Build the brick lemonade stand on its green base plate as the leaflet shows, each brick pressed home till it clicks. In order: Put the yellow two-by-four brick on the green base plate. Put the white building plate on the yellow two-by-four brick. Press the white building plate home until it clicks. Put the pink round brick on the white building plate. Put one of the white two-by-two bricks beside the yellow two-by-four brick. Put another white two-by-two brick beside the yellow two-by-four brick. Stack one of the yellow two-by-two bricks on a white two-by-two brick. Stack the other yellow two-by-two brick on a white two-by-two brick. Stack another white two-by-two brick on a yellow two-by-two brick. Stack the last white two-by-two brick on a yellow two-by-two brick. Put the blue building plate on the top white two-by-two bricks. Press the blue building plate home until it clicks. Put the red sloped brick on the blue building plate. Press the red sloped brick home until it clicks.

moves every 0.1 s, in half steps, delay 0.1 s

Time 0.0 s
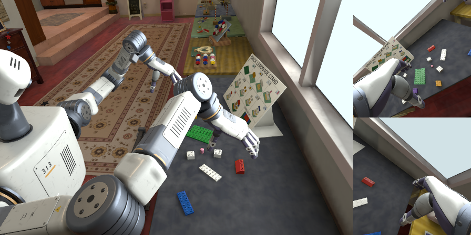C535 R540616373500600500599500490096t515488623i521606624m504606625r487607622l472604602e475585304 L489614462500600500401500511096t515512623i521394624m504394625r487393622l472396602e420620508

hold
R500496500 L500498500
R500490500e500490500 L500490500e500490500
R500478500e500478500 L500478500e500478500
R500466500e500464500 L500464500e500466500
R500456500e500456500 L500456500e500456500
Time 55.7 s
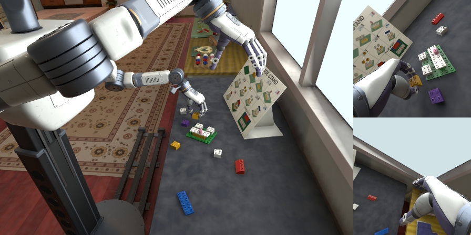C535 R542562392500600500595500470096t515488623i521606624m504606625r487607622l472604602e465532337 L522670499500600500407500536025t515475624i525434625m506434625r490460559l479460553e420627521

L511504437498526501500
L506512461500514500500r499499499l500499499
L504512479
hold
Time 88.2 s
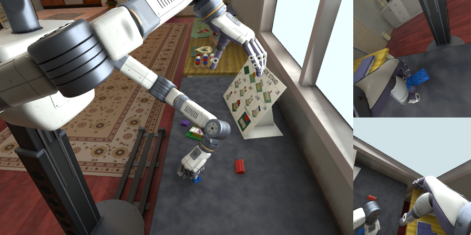C535 R542562392500600500595500470096t515488623i521606624m504606625r487607622l472604602e465532337 L512677403501600501589498546017t517477607i517435608m506456563r490458556l478458551e485617472

L533478630504470500500
L533478630504470500500
L533478630503470498500
L533478630504470500500
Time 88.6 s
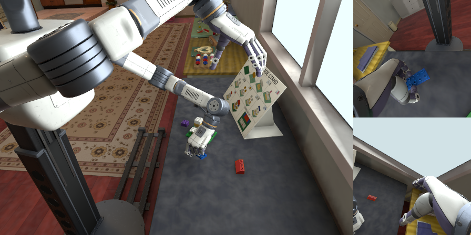C535 R542562392500600500595500470096t515488623i521606624m504606625r487607622l472604602e465532337 L519672432501600505576496564017t517477607i517435608m506456563r490457556l478458550e482614495

L535478629504472500500
L535478629504474500500
L533478630504476500500
L534478627504476500500
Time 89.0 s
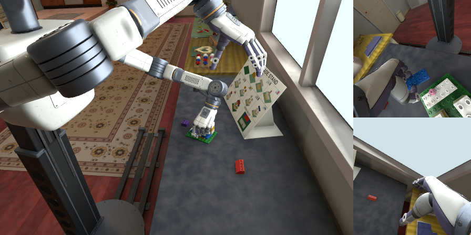C535 R542562392500600500595500470096t515488623i521606624m504606625r487607622l472604602e465532337 L525668458501600507563494578017t517477607i517435608m506456563r490457556l478458550e477609511

L529484612503480501500t498498498m500499500
L522494590503486501500
L515504559
L510510536
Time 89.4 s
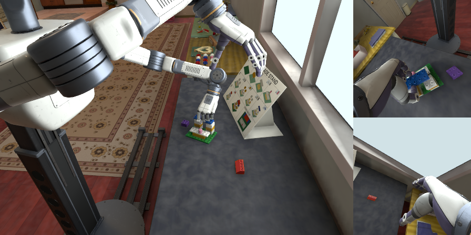C535 R542562392500600500595500470096t515488623i521606624m504606625r487607622l472604602e465532337 L530665478499600509553493585017t516477607i517435608m506455563r490457556l478458550e473603521

L504508514
hold
hold
hold
hold
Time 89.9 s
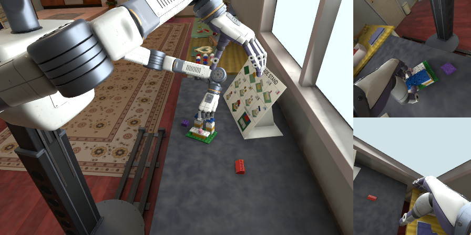C535 R542562392500600500595500470096t515488623i521606624m504606625r487607622l472604602e465532337 L531666481499600510553492585017t516477607i517435608m506455563r490457556l478458550e473603521

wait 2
L502502499498496501500
L501504497494494501500
L501506497492492502500
L499506498492494502500
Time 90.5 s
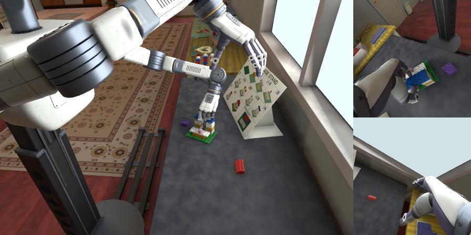C535 R542562392500600500595500470096t515488623i521606624m504606625r487607622l472604602e465532337 L531667481499600507551494586017t516477607i517435608m506455563r490457556l478458550e473603521

L499508498
L500508500498498501500
L502508499
L502506499
